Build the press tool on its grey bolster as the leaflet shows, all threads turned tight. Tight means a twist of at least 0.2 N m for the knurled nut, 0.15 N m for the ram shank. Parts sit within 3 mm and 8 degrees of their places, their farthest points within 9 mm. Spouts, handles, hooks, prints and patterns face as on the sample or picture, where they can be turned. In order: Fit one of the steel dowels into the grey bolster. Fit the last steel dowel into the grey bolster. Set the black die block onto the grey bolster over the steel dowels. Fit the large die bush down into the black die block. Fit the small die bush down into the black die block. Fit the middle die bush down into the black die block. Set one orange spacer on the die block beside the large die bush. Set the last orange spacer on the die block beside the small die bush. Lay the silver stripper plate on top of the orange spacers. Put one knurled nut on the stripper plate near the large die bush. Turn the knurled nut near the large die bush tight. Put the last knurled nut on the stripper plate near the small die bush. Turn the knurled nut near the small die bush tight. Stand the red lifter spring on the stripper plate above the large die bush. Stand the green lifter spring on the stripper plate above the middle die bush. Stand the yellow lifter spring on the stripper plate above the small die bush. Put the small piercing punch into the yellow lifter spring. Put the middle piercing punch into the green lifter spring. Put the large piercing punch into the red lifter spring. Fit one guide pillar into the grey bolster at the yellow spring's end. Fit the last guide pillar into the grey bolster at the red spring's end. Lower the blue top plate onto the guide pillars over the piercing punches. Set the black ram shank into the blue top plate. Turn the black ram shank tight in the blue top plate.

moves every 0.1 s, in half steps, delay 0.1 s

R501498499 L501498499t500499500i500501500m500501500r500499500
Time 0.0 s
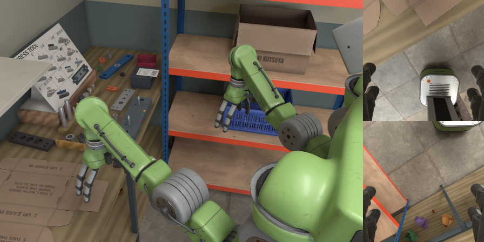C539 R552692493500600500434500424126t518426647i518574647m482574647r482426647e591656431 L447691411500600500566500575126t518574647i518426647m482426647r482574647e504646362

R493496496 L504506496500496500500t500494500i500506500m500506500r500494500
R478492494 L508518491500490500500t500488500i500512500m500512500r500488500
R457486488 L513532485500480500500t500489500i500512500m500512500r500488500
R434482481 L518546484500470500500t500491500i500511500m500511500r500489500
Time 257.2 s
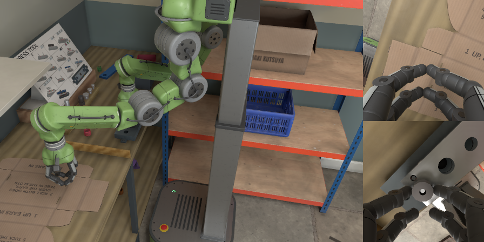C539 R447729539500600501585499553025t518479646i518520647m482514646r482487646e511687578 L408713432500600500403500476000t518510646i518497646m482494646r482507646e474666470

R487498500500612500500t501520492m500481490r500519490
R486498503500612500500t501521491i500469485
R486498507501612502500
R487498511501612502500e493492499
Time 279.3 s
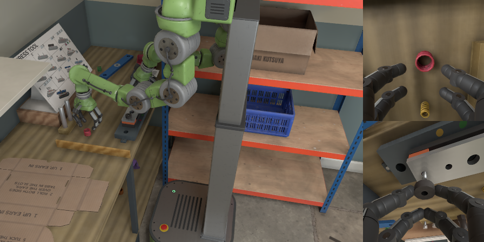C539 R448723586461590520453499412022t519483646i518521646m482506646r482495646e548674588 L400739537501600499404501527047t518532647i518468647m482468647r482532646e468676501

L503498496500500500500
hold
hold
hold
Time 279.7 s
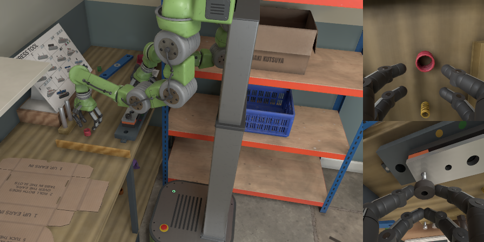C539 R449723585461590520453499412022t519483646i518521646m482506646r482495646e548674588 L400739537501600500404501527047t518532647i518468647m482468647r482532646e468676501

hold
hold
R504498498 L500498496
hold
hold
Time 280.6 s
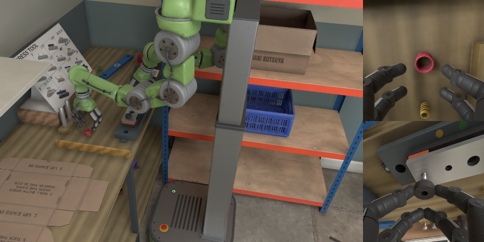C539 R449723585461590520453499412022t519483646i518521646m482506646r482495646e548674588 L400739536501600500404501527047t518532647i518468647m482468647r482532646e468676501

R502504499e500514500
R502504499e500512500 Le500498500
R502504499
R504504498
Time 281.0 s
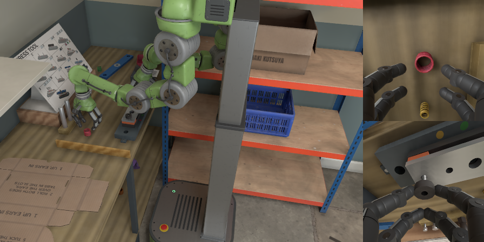C539 R448725585461590520453499412022t519483646i518521646m482506646r482495646e548677588 L400739536501600500404501527047t518532647i518468647m482468647r482532646e468676501

R504504498
hold
R502500499
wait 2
R502500499
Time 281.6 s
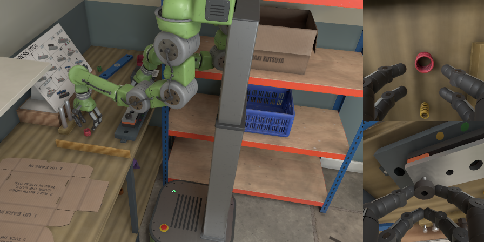C539 R449725585461590520453499412022t519483646i518521646m482506646r482495646e548677588 L400739536501600500404501527047t518532647i518468647m482468647r482532646e468676501

R502504499
R502504499
R502504499
hold
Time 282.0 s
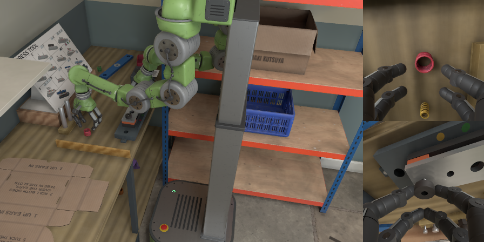C539 R449726585461590520453499412022t519483646i518521646m482506646r482495646e548677588 L400739536501600500404501527047t518532647i518468647m482468647r482532646e468676501

hold
L502500499
hold
Rt500494500i500504500
Rt500495499
Rt500496498i500503499
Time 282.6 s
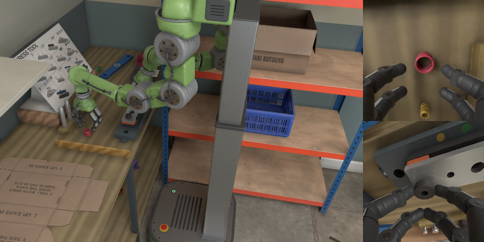C539 R449727585461590520453499412026t519480646i518523646m482506646r482495646e548677588 L400739536501600500404501527047t518532647i518468647m482468647r482532646e468676501

Rt500494499i500504499
Rt500495501i500502500
Rt500497502i500502501
Ri500500501
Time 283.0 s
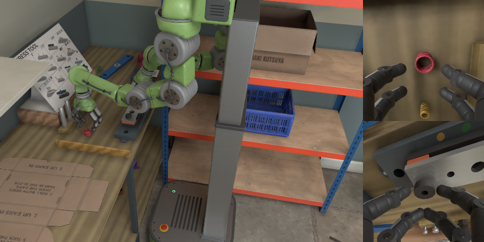C539 R449727585461590520453499412037t519474646i518527646m482506646r482495646e548677588 L400739536501600500404501527047t518532647i518468647m482468647r482532646e468676501

hold
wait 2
R504484498502496499500
R503472496505488496500e492510497 Le500498500
R503474496508472489500
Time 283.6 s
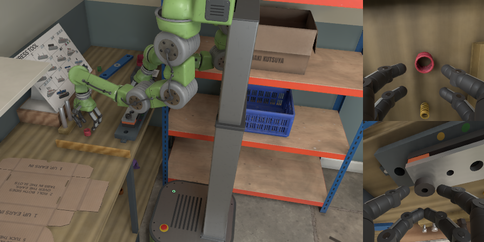C539 R449724585461590520457501410036t519474646i518526646m482506646r482495646e548678588 L400739536501600500404501527047t518532647i518468647m482468647r482532646e468676501

R505482496512458483500
R504490494514448480500
R504498494516444479500
R505500493514442480500
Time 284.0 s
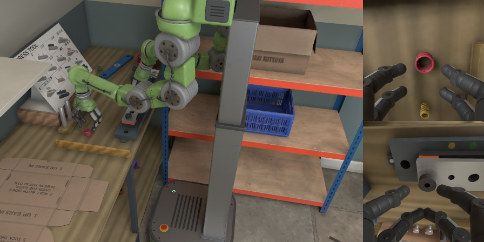C539 R449722584467593516487513402036t519474646i518526646m482506646r482495646e545678586 L400739536501600500404501527047t518532647i518468647m482468647r482532646e468676501

R505498493514442480500
R505498493513442480500
R504500494511442481500
R504500494509440482500
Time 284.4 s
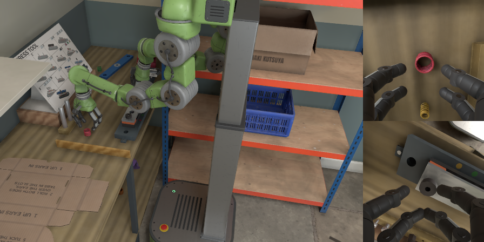C539 R450722583474596513531521407036t519474646i518526646m482506646r482495646e541679585 L400739536501600500404501527047t518532647i518468647m482468647r482532646e468676501

R503500492508440480500
R505498493507440483500
R505498493505440484500
R504498494505440484500
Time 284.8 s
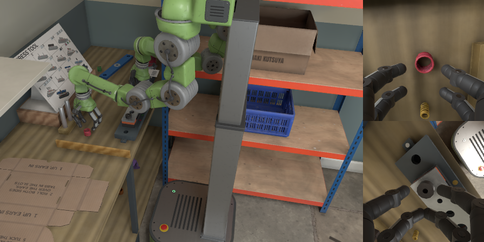C539 R451722581482598509571519432036t519474646i518526646m482506646r482495646e537680584 L400739536501600500404501527047t518532647i518468647m482468647r482532646e468676501

R504500494504438485500
R505500493502438486500
R505500493502438486500
R504500494500438487500
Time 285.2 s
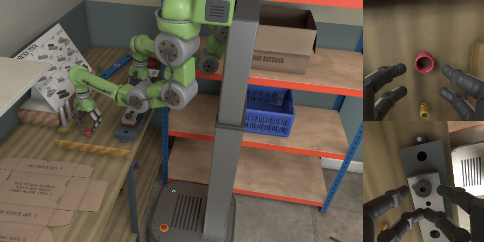C539 R452722580491600504597510477036t519474646i518526646m482506646r482495646e532680582 L400739536501600500404501527047t518532647i518468647m482468647r482532646e468676501

R504500494498440487500
R504506494497444488500
R505516496497450490500
R503526496497468495500
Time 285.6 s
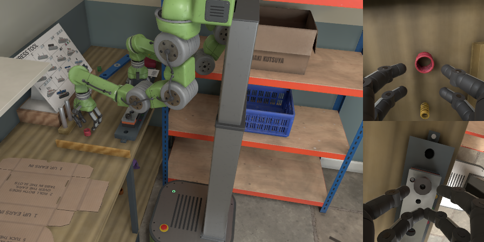C539 R453724579499600501598501519036t519474646i518526646m482506646r482495646e528681582 L400739536501600500404501527047t518532647i518468647m482468647r482532646e468676501

R504530498499486498500
R502520499
hold
R502500499
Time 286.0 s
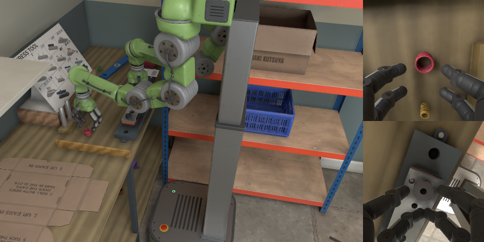C539 R453728578500600500597500525036t519474646i518526646m482506646r482495646e528683582 L400739536501600500404501527047t518532647i518468647m482468647r482532646e468676501

hold
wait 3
R502498499500508500500t500505500i500495501m500511501r500489501
R499498498500516500500i500490501r500488501
R499500498500522500500t500505500i500495500m500511501
